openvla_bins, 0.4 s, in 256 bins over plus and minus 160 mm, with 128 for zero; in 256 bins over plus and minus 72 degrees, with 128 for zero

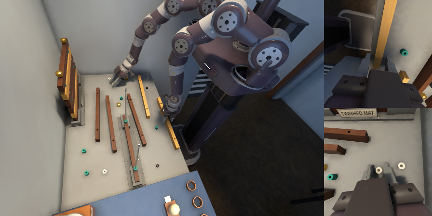R -351 -177 1066, -68 68 27, -54 -72 45, 34. L 34 72 937, -18 62 76, -94 13 -32, 44. Base. Camera 1522, 19 -62 -76

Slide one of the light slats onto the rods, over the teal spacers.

128 128 128 128 128 128 37 127 133 134 128 128 128 119 128 128 128
